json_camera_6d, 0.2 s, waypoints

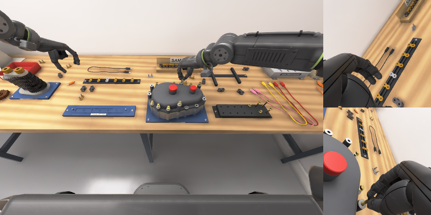R 94 -134 532, -6 49 87, -81 -53 25, 0, tips 12 33 104, 20 45 105, 5 44 106, -9 36 47, -18 35 43. L -360 -164 472, 1 60 80, -39 74 -55, 46, tips 13 -10 104, 20 -69 105, 5 -68 105, -8 -34 55, -18 -33 50. Base. Head 0 53. Camera 1349, 0 -60 -80
{"right": {"position": [0.094, -0.134, 0.532], "rotation": [-0.585, 0.690, -0.426, -0.809, -0.535, 0.245], "gripper": 0.000, "thumb": [0.012, 0.033, 0.104], "index": [0.020, 0.045, 0.105], "middle": [0.005, 0.044, 0.106], "ring": [-0.009, 0.036, 0.047], "little": [-0.018, 0.035, 0.043]}, "left": {"position": [-0.360, -0.164, 0.472], "rotation": [0.921, 0.307, -0.240, -0.390, 0.735, -0.554], "gripper": 0.046, "thumb": [0.013, -0.010, 0.104], "index": [0.020, -0.069, 0.105], "middle": [0.005, -0.068, 0.105], "ring": [-0.008, -0.034, 0.055], "little": [-0.018, -0.033, 0.050]}, "base": [0.000, 0.000, 0.000], "head": [0.002, 0.921]}

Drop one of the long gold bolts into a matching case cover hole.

{"right": {"position": [0.095, -0.131, 0.536], "rotation": [-0.585, 0.691, -0.425, -0.809, -0.534, 0.245], "gripper": 0.000, "thumb": [0.014, 0.040, 0.102], "index": [0.018, 0.039, 0.103], "middle": [0.005, 0.041, 0.104], "ring": [-0.009, 0.036, 0.048], "little": [-0.018, 0.035, 0.043]}, "left": {"position": [-0.360, -0.164, 0.472], "rotation": [0.921, 0.308, -0.240, -0.390, 0.735, -0.555], "gripper": 0.046, "thumb": [0.012, -0.010, 0.104], "index": [0.020, -0.069, 0.105], "middle": [0.005, -0.069, 0.105], "ring": [-0.008, -0.033, 0.055], "little": [-0.018, -0.032, 0.050]}, "base": [0.000, 0.000, 0.000], "head": [0.001, 0.921]}
